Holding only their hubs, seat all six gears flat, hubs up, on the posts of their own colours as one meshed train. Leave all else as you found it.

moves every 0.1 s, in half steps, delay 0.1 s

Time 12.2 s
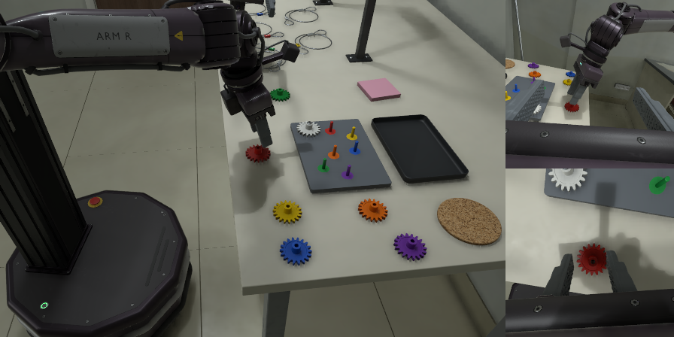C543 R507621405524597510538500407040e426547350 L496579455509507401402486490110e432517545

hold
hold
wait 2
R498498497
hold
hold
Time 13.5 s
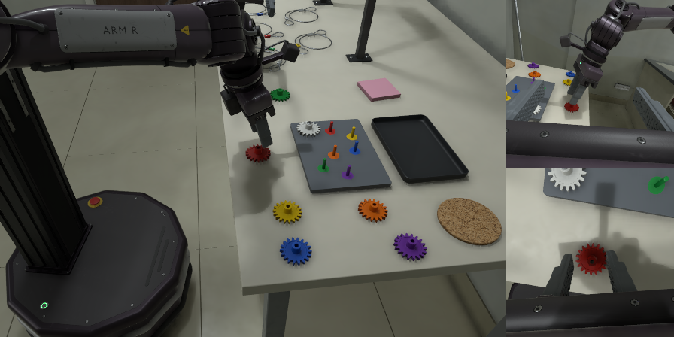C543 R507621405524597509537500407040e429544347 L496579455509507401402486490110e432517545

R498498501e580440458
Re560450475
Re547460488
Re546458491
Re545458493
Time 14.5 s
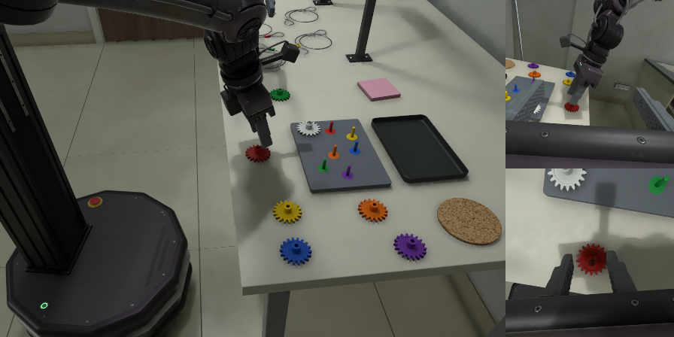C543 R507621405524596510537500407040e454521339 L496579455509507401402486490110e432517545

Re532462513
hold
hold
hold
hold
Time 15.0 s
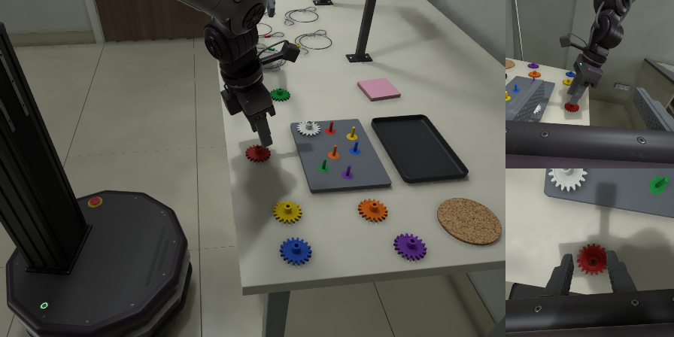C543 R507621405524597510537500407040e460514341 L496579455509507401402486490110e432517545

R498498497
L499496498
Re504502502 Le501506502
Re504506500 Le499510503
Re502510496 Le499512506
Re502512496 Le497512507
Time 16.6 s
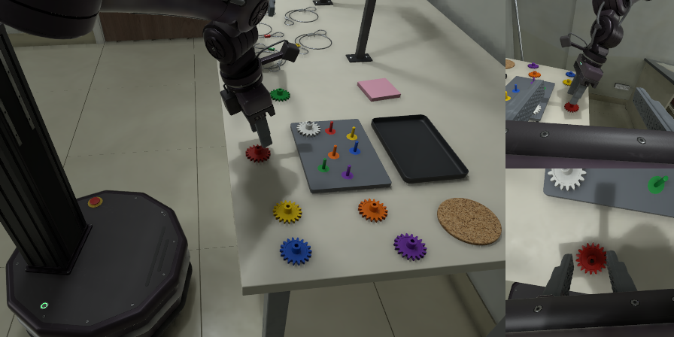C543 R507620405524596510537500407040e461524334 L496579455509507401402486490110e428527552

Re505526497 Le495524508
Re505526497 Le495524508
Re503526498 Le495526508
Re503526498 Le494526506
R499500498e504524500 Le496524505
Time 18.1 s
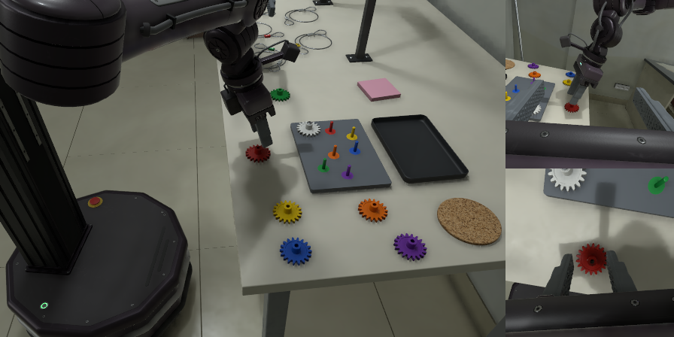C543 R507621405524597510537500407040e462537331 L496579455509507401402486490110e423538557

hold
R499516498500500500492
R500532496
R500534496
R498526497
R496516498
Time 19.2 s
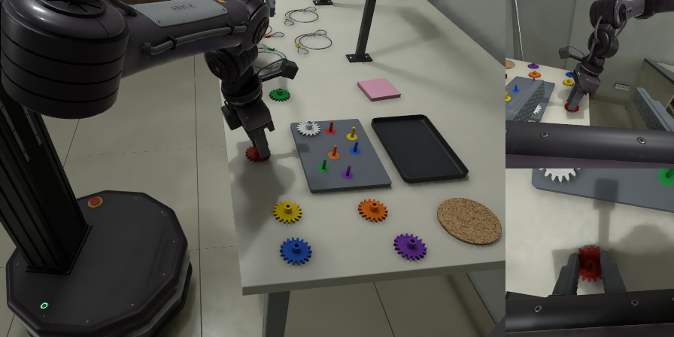C543 R507628404524597509537500407018e462541332 L496579455509507401402486490110e424538557

hold
hold
hold
R500476500500502500500
R504452502
R524434509500504500500
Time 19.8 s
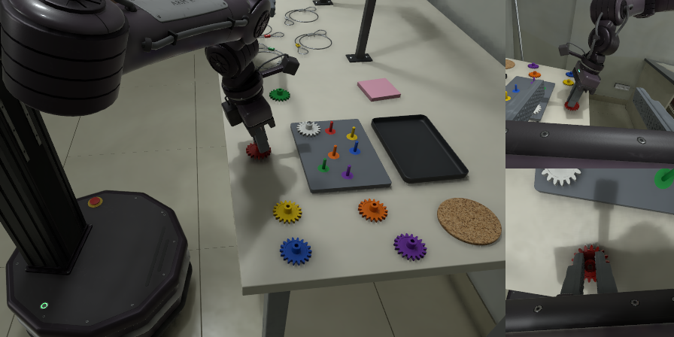C543 R508625404524597509537500407013e462540332 L496579455509507401402486490110e424538557

R548430520500504500500
R570452530500504500500
R586476537500506500500
R594492539500506500500
R594498539500506500500
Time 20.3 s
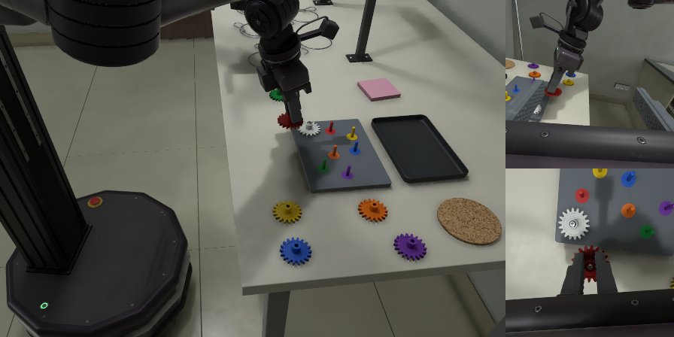C543 R525613412524597508533500405013e469534342 L497579455509507401402486490110e424538557

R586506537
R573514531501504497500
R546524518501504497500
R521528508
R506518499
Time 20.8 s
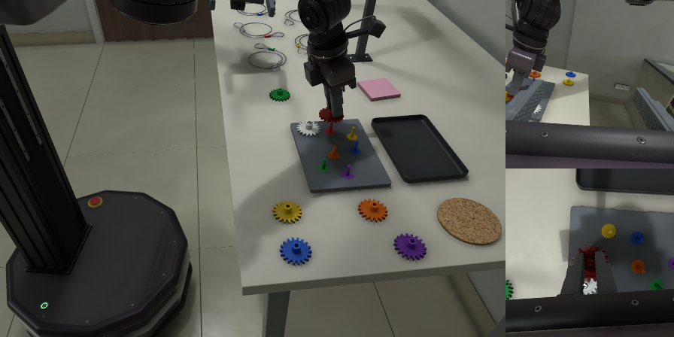C543 R544617420524597507529500404013e475534364 L496579455509507401402486490110e423538557

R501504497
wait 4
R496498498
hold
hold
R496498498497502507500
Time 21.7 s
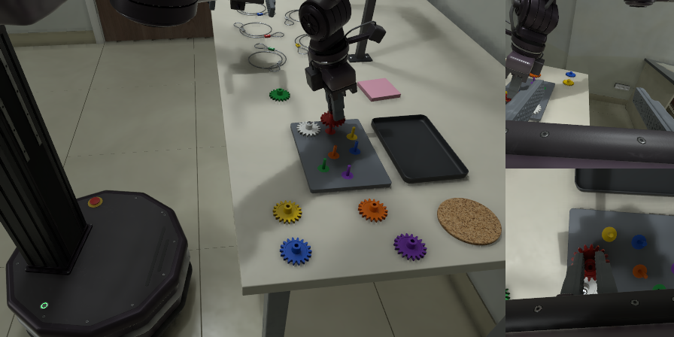C543 R545618420525597507529500404013e475535365 L496579455509507401402486490110e423538557

R495498496496502512500
R496498498496500512500
R498498497496500509500
R496498498497502507500
hold
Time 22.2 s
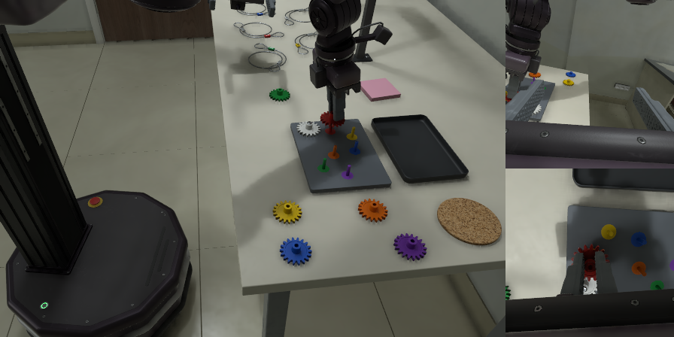C543 R545618420516599504528499404013e476533373 L497579455509507401402486490110e423538557

R495498496500500500500
hold
hold
hold
R497500499502498499500
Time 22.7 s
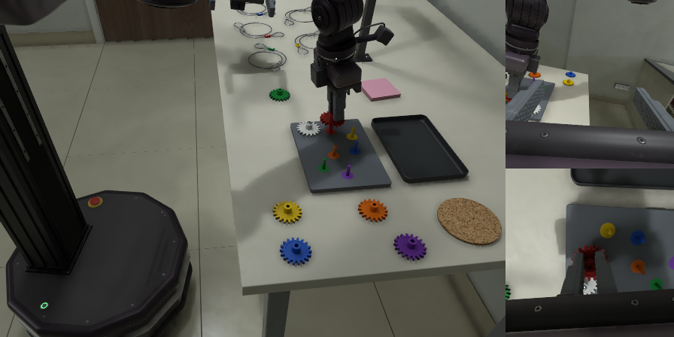C543 R545618420515599504528499404013e476533375 L496579455509507401402486490110e423538557

R498502497
R497506495
R496508498
R497510499
R496510498
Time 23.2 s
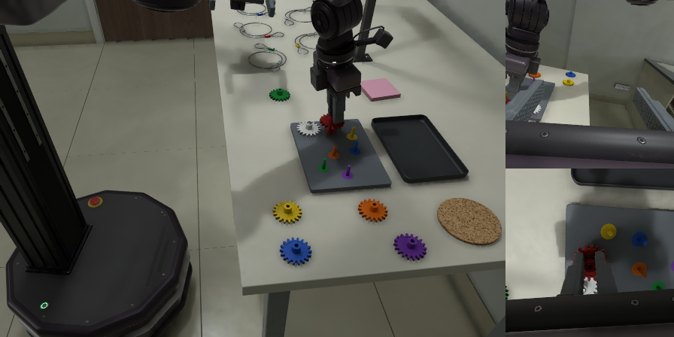C543 R545620420515599505528500404013e476534374 L496579455509507401402486490110e423538557

R496508498
R496508498
R496510498
R496510498
R496510498
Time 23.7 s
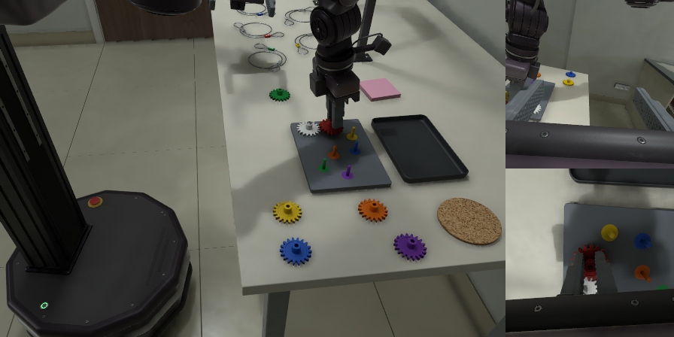C543 R545623420515599504528500404013e475536375 L496579455509507401402486490110e423538557

R496510498
R496506498
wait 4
R496498498500500500517
R496496498
hold
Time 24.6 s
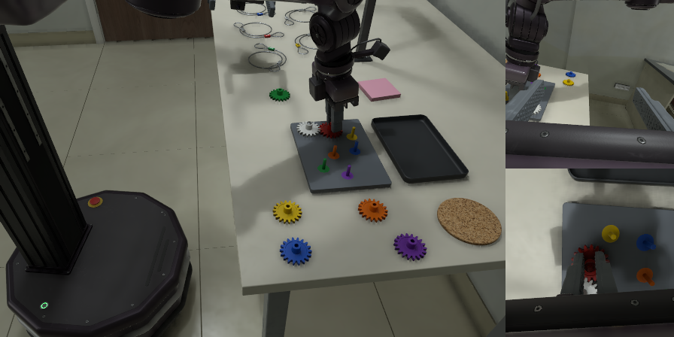C543 R545625420515599504528500404013e475537376 L496579455509507401402486490110e423538557

hold
hold
hold
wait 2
R496478498500500500510
R492456491501502497500
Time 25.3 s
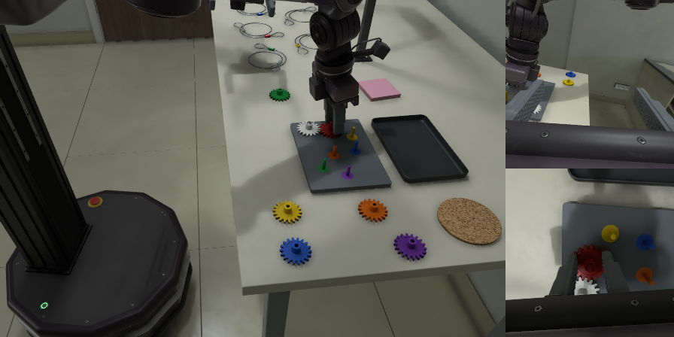C543 R545625420515599504528500404030e475537376 L496579455509507401402486490110e423538557

R482446467501504497500
R471450441501508497500
R464466421502510496500
R457486411502508496500
R456496409501508497500
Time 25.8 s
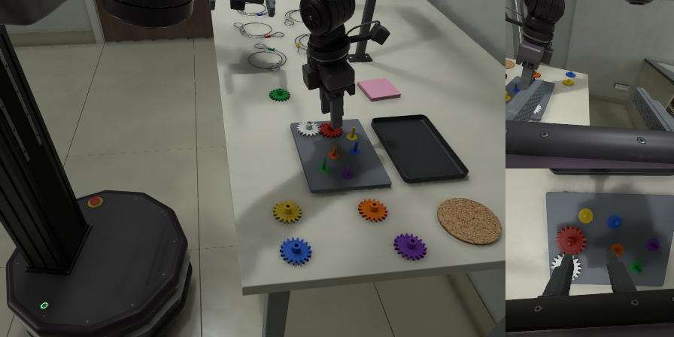C543 R539614409519598504523500403040e474532356 L496579455509507401402486490110e423538557

R457498411501510497500
R457498411501510497500
R456500409501508497500
R457502411501508497500e446496423
R458506413501510497500e443496430
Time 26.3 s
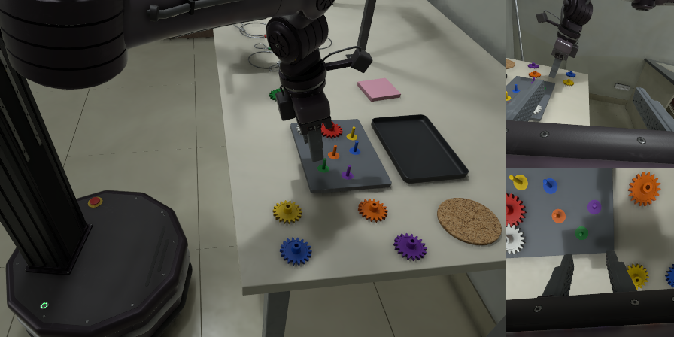C543 R528613384522597503515500401040e462533330 L496579455509507401402486490110e423538557

R462516422501510497500e449498444
R470528439501508497500e456508459
R483532464501504497500e473514479
R492530484501502497500e490512495
R497518495500502500500
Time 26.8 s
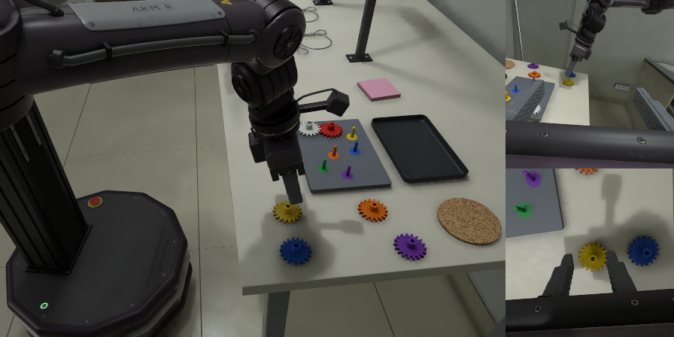C543 R520619366526597502508500400040e449534316 L496579455509507401402486490110e423538557

hold
hold
hold
R498514501500500500492
R500530500
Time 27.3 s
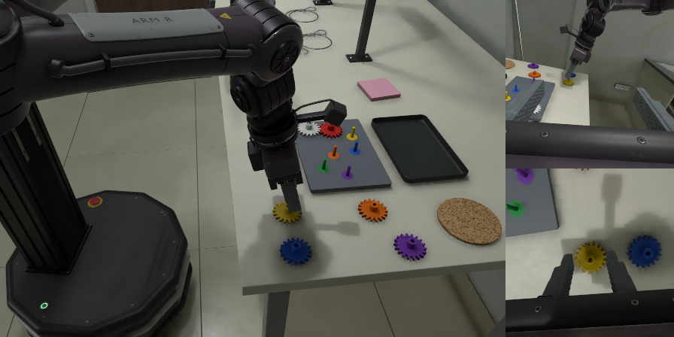C543 R520621366526597502507500400040e449535316 L496579455509507401402486490110e423538557

R500532500
R500524500
R497514499
hold
hold
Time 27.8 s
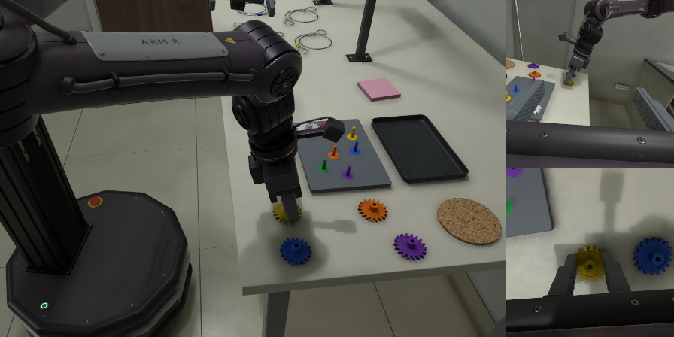C543 R520628366525597502507500400032e450538317 L496579455509507401402486490110e423538557

R497498499499500498468
hold
hold
hold
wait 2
R498478501500498500500
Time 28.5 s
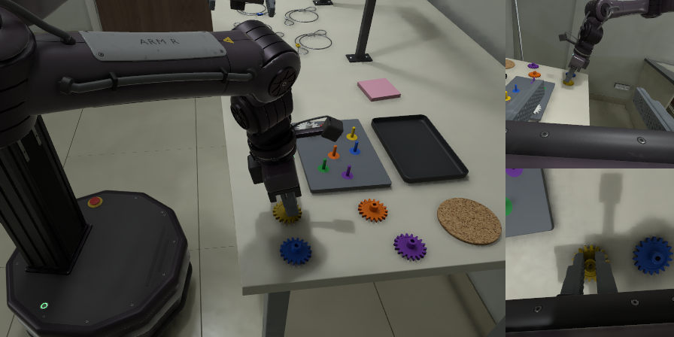C543 R520628366526597501507500400013e449538317 L496579455509507401402486490110e423538557

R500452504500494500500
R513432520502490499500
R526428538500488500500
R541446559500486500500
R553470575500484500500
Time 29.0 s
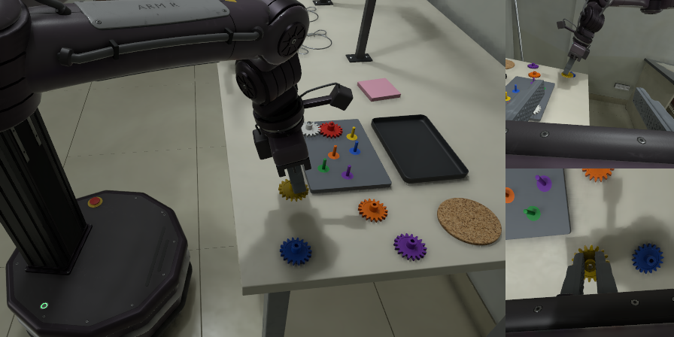C543 R523615370526596504514500401013e452533318 L496579455509507401402486490110e423538557

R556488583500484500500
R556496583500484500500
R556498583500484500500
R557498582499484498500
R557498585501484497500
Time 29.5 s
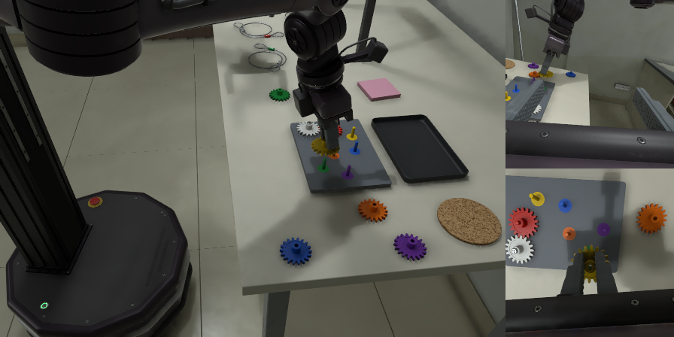C543 R538611392524597507529500404013e468532338 L497579455509507401402486490110e423538557

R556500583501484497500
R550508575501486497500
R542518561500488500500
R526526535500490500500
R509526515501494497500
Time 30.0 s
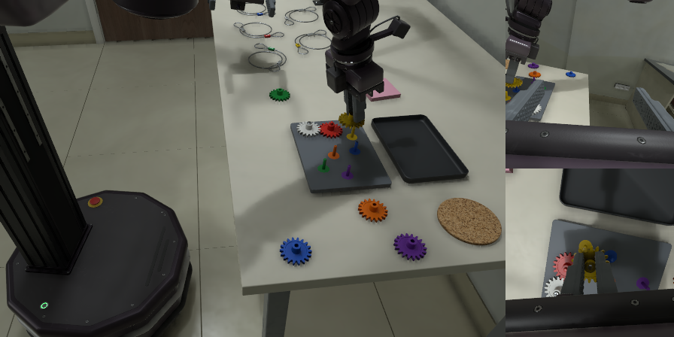C543 R553614414523597511542500409013e476532367 L496579455509507401402486490110e423538557

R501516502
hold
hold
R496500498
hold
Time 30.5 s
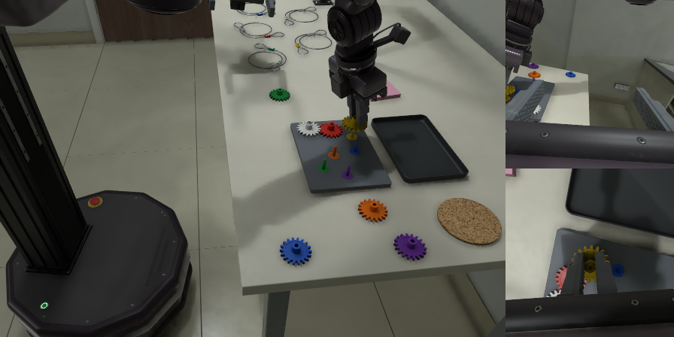C543 R555618416524596511544500410013e476534371 L496579455509507401402486490110e423538557

R496504498498500504500
R495506496497502507500
hold
hold
hold
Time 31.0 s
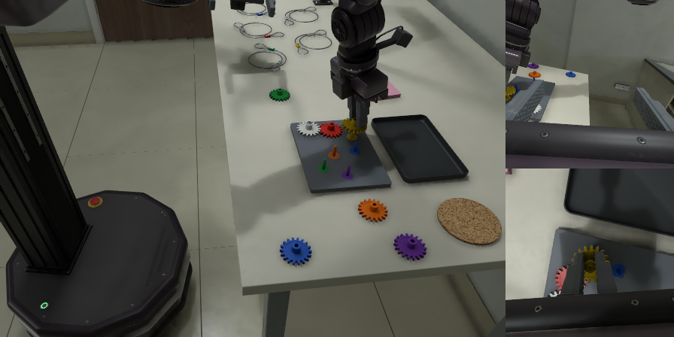C543 R555619416521597510544500410013e476534377 L496579455509507401402486490110e423538557

R495498496
hold
hold
R493498497
hold
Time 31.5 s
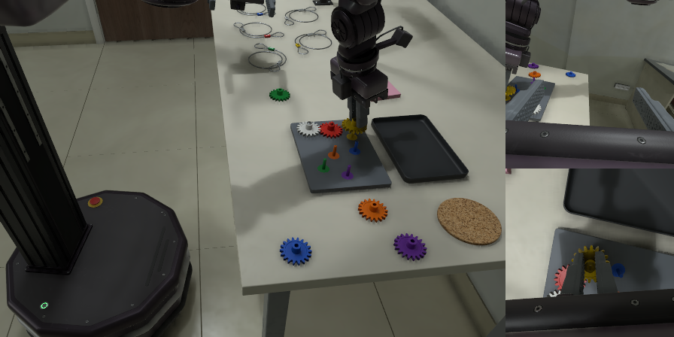C543 R555619416521597510544500410013e476534377 L496579455509507401402486490110e423538557

hold
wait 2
R494500499
R494502499501500497500
R496506498
R495508496
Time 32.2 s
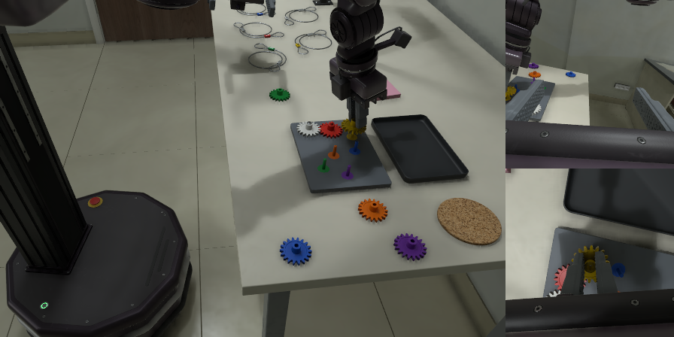C543 R555619416522597510544499410013e476534375 L496579455509507401402486490110e423538557

R493512497
R493510497
R494508499
R494508499
R494510499
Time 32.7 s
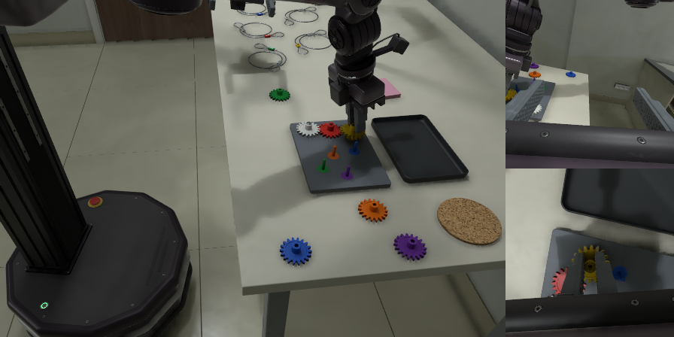C543 R555622416522597510544499410013e475536376 L496579455509507401402486490110e423538557

R496510498
R496510498
R496508498
R496504498
hold
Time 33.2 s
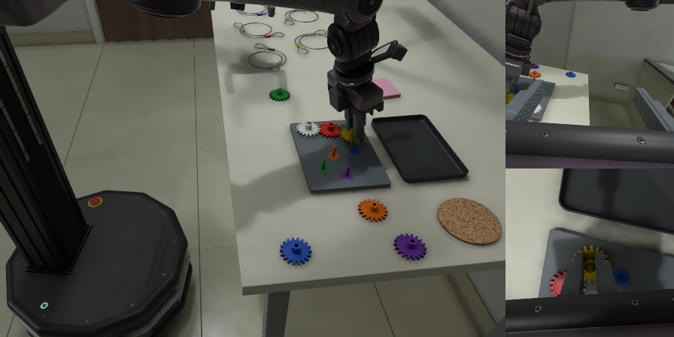C543 R555625416522597510544500410013e475537377 L496579455509507401402486490110e423538557

hold
R494502499500502500517
hold
hold
hold
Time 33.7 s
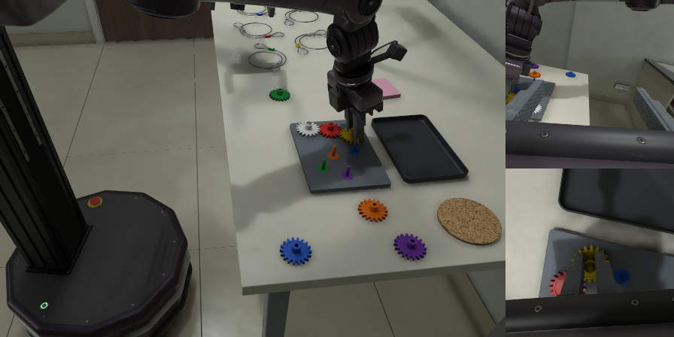C543 R555625416522597510543500410013e475537377 L496579455509507401402486490110e423538557

R496500498
hold
hold
hold
R493476497500500500510
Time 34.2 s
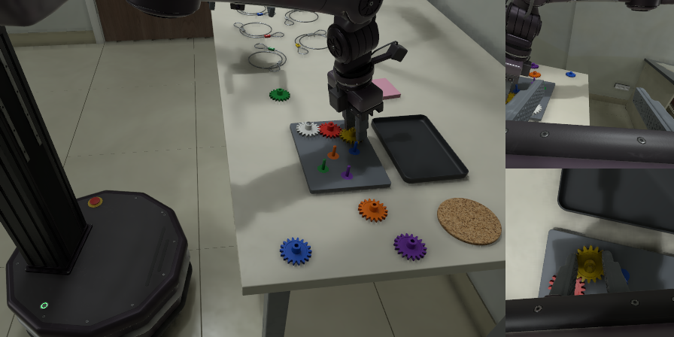C543 R555625416522597510543500410030e475537377 L496579455509507401402486490110e423538557

R491452489500504500500
R481438462502510499500
R468442435502516499500
R459460415500518500500
R453484404500518500500
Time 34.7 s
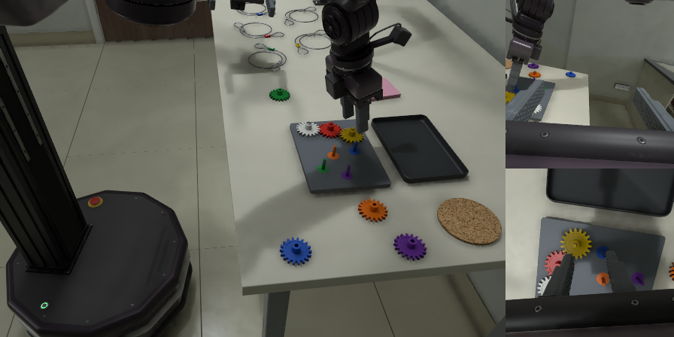C543 R550613406524597508535500406040e475533361 L496579455509507401402486490110e423538557

R452496403500518500500
R452500403500518500500e463498413
R452500403500518500500
R452498403501518502500
R453500400501518502500
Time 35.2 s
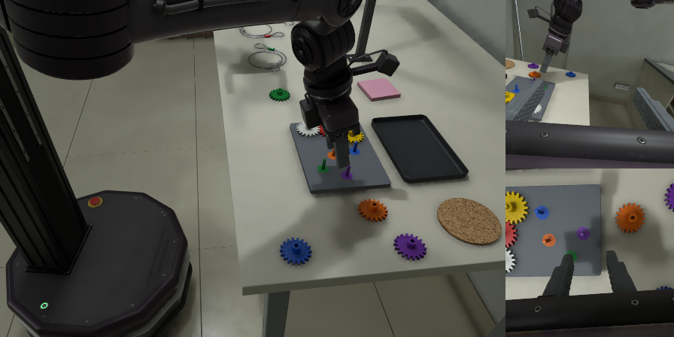C543 R538612380525597504518499402040e465532333 L496579455509507401402486490110e423538557

R454500402500518500500
R452500403500520500500
R453504404500518500500
R458518413500516500500
R466530429500516500500
